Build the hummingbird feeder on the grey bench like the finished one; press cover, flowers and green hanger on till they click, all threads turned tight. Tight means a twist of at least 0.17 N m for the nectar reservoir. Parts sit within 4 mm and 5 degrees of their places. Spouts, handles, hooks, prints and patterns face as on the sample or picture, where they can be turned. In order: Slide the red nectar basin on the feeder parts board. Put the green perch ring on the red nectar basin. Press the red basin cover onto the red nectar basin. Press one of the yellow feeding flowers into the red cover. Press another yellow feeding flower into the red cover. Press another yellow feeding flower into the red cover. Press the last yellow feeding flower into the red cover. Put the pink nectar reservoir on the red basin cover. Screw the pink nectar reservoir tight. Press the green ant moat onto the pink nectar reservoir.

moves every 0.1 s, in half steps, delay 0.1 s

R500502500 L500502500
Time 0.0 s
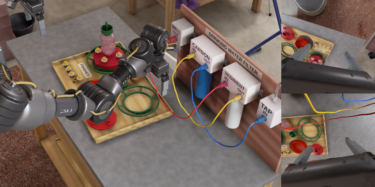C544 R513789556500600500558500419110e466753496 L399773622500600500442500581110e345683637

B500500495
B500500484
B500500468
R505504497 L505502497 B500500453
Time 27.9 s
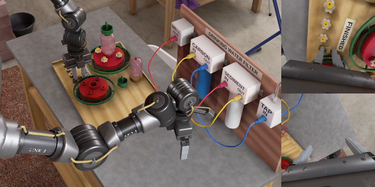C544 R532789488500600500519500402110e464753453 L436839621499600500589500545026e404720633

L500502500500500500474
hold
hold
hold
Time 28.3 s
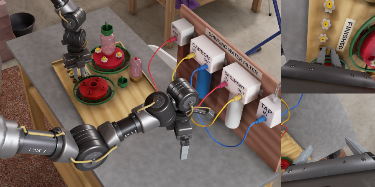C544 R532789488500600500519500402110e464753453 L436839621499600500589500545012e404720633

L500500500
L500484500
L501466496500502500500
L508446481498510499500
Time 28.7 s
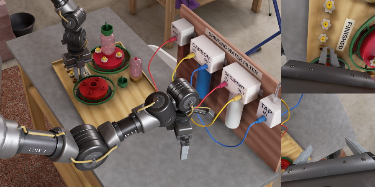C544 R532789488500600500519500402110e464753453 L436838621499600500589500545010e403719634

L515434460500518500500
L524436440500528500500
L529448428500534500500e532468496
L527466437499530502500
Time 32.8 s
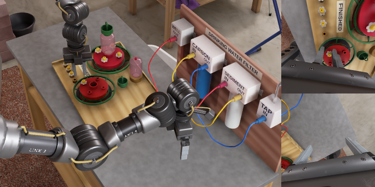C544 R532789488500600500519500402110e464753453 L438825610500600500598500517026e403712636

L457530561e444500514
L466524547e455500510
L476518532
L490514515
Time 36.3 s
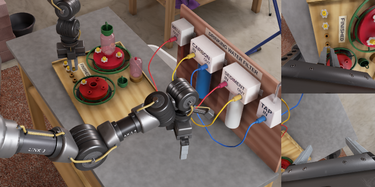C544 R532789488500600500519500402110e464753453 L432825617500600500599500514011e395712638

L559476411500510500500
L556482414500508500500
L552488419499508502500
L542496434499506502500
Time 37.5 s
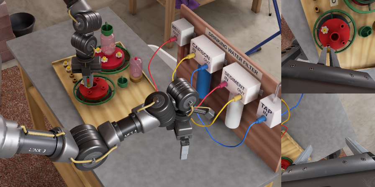C544 R532789488500600500519500402110e464753453 L449822590500600500600500505011e419716628

L500504500
hold
hold
hold
L500518500
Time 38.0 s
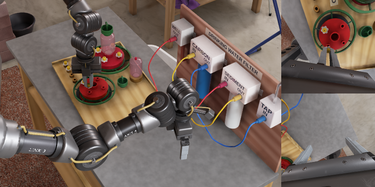C544 R532789488500600500519500402110e464753453 L449822590500600500600500505011e419716627

L500532500
L498534499e508506494
L500528500
L501522498
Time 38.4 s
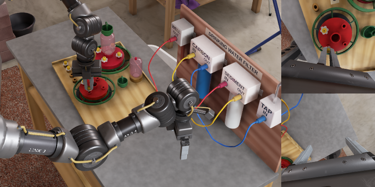C544 R532789488500600500519500402110e464753453 L449826590499600500600501505011e420719626

L500522500
L500522500
L500522500
L500522500
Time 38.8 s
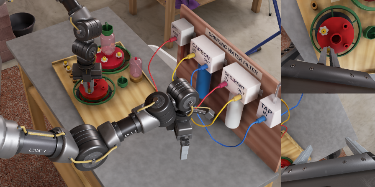C544 R532789488500600500519500402110e464753453 L449830590500600500600500505011e421720625

hold
hold
L500512500
L500504500500500500512
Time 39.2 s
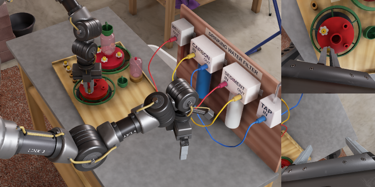C544 R531789488500600500519500402110e464753453 L449830590500600500600500505011e421720625

L500502500
hold
L498502499
L498498499
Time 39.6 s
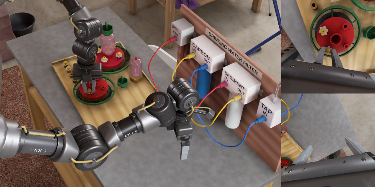C544 R532789488500600500519500402110e464754453 L450830590499600500600501505023e421721625

L499486502
L498474506
L483474527
L466482553500498500503
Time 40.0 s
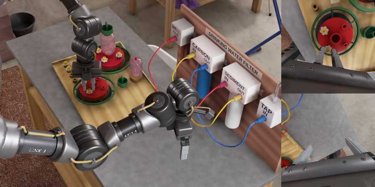C544 R532789488500600500519500402110e464753453 L449826590500600500600500505023e420719626

L454492574
L448502581e425472537
L445512587e426472532
L448516584
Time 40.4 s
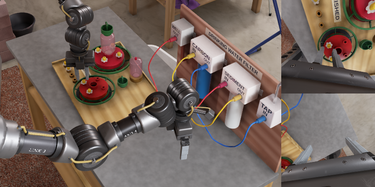C544 R532789488500600500519500402110e464753453 L441824604500600500600500506026e407714634

L449520583
L449524583
L451526581
L454524574
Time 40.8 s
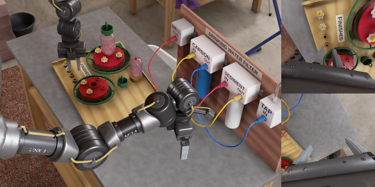C544 R532789488500600500519500402110e464753453 L430827622500600500600500506026e394712638

L465520557
L476516538
L487514518
L498512506
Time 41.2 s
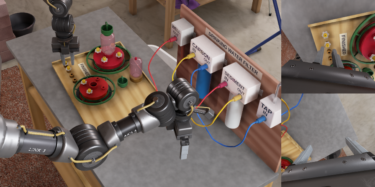C544 R532789488500600500519500402110e464753453 L423831634500600500600500505026e388712639

L500512500
L500512500
hold
L500506500
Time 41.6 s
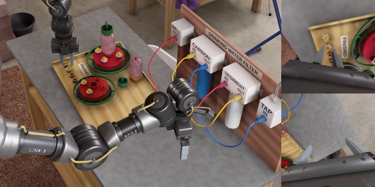C544 R532789488500600500519500402110e464753453 L422833635500600500600500505026e389714639

hold
hold
hold
L501510498
L501518498
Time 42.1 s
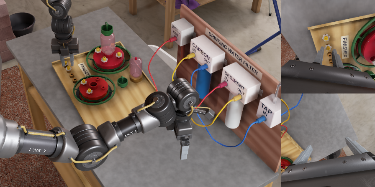C544 R532789488500600500519500402110e464753453 L422834635500600500600500506026e389714639

L500524500
L500524500
L500518500
hold
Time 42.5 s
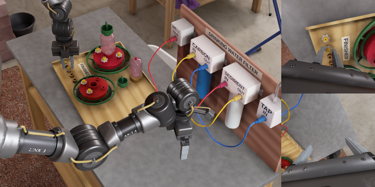C544 R532789488500600500519500402110e464753453 L422838635500600500600500506026e391716638

hold
L500502500500502500474
hold
L500502500500500500500
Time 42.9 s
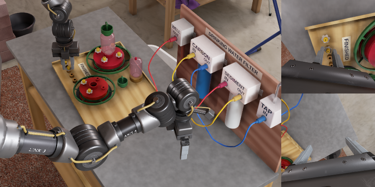C544 R532789488500600500519500402110e464753453 L422838635500600500600500505026e391717638

hold
hold
hold
L500500500
L500486500
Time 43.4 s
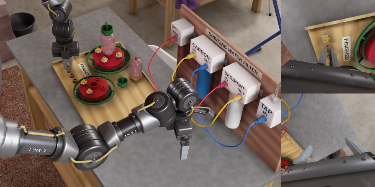C544 R532789488500600500519500402110e464753453 L422838635500600500600500505011e391717638

L503468500e484466510
L517452488e488458511
L536444473
L560454456
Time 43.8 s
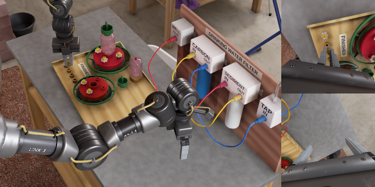C544 R532789488500600500519500402110e464753453 L425831633500600500600500505011e390712639

L578470448
L588480441
L588482441
L583482441
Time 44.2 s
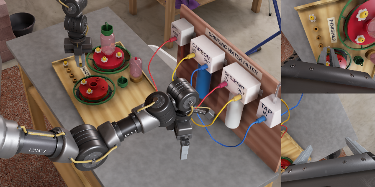C544 R532789488500600500519500402110e464754453 L440824622500600500600500505011e399711637

L577482445500502500500
L559486458
L543490471
L520502485e522488492
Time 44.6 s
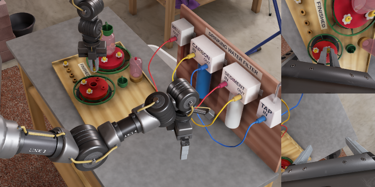C544 R532789488500600500519500402110e464754453 L454820611500600500600500504011e412712632

L505510497
L500512500
L500510500
L500508500
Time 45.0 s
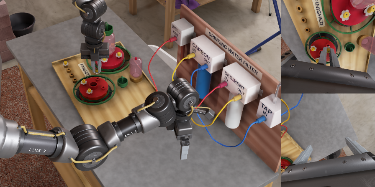C544 R532789488500600500519500402110e464753453 L456821610500600500600500504011e415712630

L500508500
hold
hold
hold
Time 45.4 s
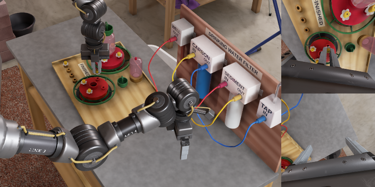C544 R532789488500600500519500402110e464753453 L456822610500600500600500504011e416713630

L498518499
L498534499500498500500
L500534500
L500526500
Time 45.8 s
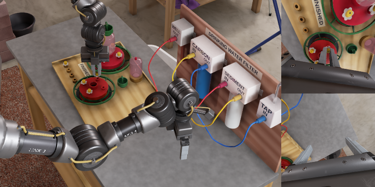C544 R532789488500600500519500402110e464753453 L456826610500600500600500505011e416715629

L500522500
L500522500
L500522500
L500522500
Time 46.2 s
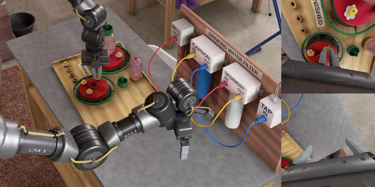C544 R532789488500600500519500402110e464753453 L456830610500600500600500505011e417718628

L500524500
hold
hold
L498514499
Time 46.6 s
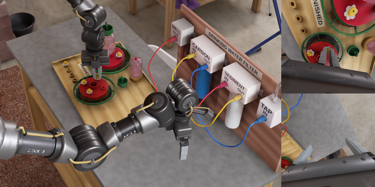C544 R531789488500600500519500402110e464753453 L456830610500600500600500505011e417718628

L498504499500500500512
hold
hold
L500500500
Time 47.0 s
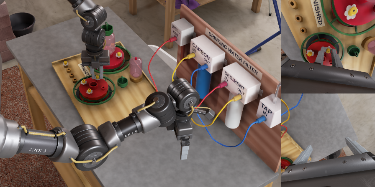C544 R532789488500600500519500402110e464754453 L456830610500600500600500505023e417718628

L500496500
L499482502
L492470509500502500500
L467478530500508500500
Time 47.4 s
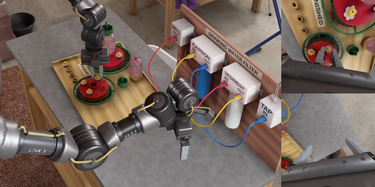C544 R532789488500600500519500402110e464753453 L456827610500600500600500505023e417717629

L436496551500512500503
L419510566500514500500
L415518570500516500500
L414522572499518502500e427480525
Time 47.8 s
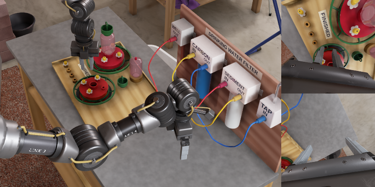C544 R532789488500600500519500402110e464753453 L445826620500600501600500498026e405713635

L415520570500516500500e430476522
L420520568500516500500
L423518564500514500500
L435516553500512500500e443494509
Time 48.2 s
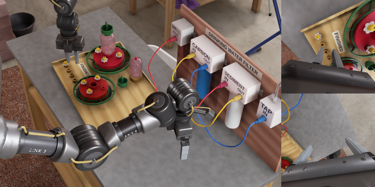C544 R532789488500600500519500402110e464754453 L426830636500600500599500484026e392711639

L455512535500508500500e454496506
L479512519
L495514506500502500500
L503514500
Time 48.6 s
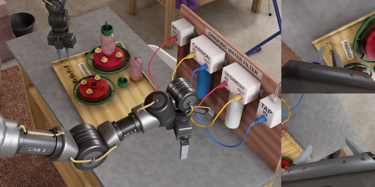C544 R532789488500600500519500402110e464753453 L418832643500600500598500479026e384712640

L501510498
L500508500
hold
hold
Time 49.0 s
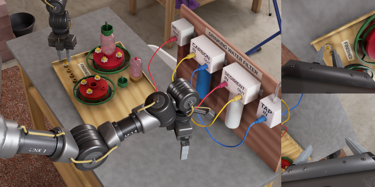C544 R532789488500600500519500402110e464753453 L418834643500600500598500479026e386713639

hold
L500510500
L499518502
L499524502
L500526500
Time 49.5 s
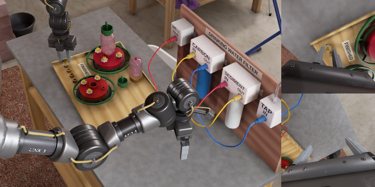C544 R532789488500600500519500402110e464753453 L418835643500600500598500479026e386714639

L500518500
L500508500
hold
L500502500500500500474
L500502500
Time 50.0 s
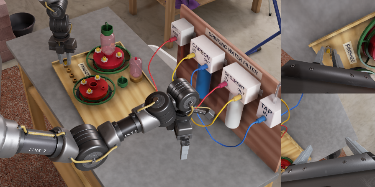C544 R532789488500600500519500402110e464753453 L418839643500600500598500479026e388716638

hold
hold
hold
hold
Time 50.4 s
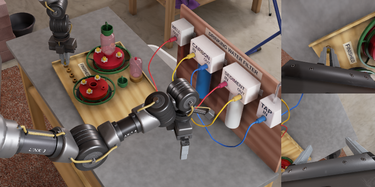C544 R532789488500600500519500402110e464753453 L418839643500600500598500479011e388716638

L500500500
L500486500
L503468497
L516452484
L533448467
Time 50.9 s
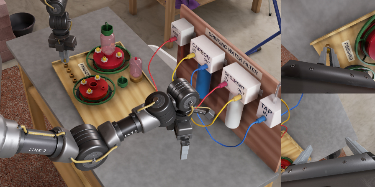C544 R532789488500600500519500402110e464753453 L418834643500600500598500479011e386714639

L552460447
L568478431
L576488425e559496492
L577488426
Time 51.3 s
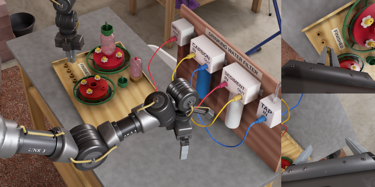C544 R532789488500600500519500402110e464753453 L430826631500600500598500479011e389711639

L576488425
L574488424
L575488422
L576488425
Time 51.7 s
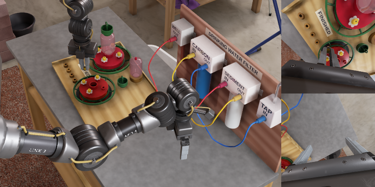C544 R532789488500600500519500402110e464754453 L445823615500600500598500479011e403713635

L573488428
L569488433
L552492447e557488472
L536496463e541488479
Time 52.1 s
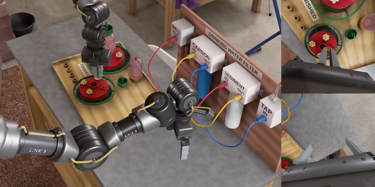C544 R532789488500600500519500402110e464754453 L460820600500600500598500479011e418715628

L518504481
L505510494
L499512502
L502510501
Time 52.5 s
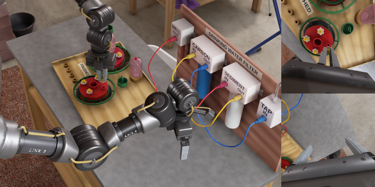C544 R532789488500600500519500402110e464753453 L463821597499600500598501479011e424715625

L500508500
L500506500
hold
L500504500
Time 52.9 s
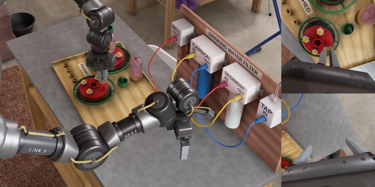C544 R532789488500600500519500402110e464753453 L463822597500600500598500479011e424716625

hold
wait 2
L500518497500502500500
L500534497
L498536499
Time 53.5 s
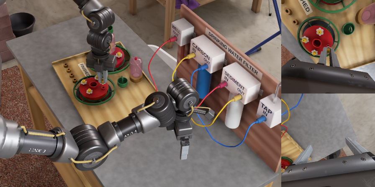C544 R532789488500600500519500402110e464753453 L463824597499600500598501478011e425716624

L502526501
L500522500
L500520500
L500520500
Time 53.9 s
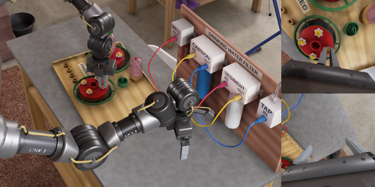C544 R532789488500600500519500402110e464753453 L463829597499600500598500478011e425720622

L500522500
L500522500
hold
hold
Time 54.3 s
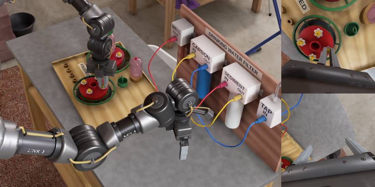C544 R531789488500600500519500402110e464753453 L463830597500600500598500478011e426721622

hold
hold
L500512500
L500504500500500500512
hold
